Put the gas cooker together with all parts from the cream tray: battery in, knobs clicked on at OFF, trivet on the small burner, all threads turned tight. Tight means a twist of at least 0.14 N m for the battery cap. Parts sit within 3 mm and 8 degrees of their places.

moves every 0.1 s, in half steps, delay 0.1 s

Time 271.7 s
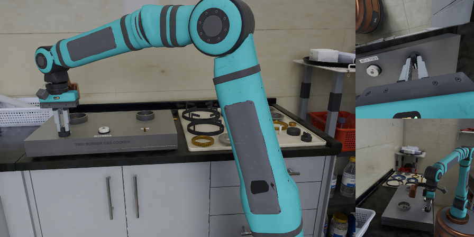C517 R402575467500600501400500490021

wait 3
R502476498
R506456500
R526446501
R556452503
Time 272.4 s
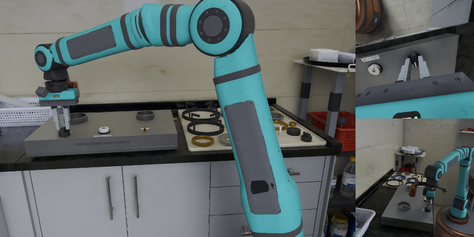C517 R402571467500600501400500490020

R596462507
R633468511
R655474514
R665478513500500500506
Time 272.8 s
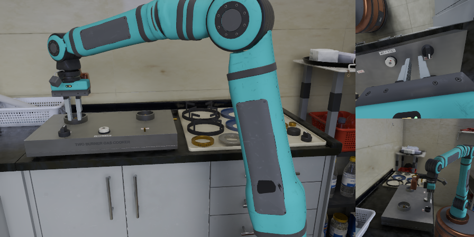C517 R419565469500600500400500490020

R667482513
R669484513
R669488515
R669490515
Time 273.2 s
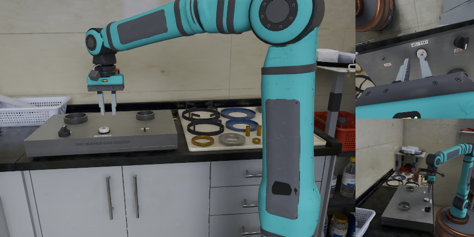C517 R447563472499600500400499490026

R671492515
R671492515
R671494515
R671496515
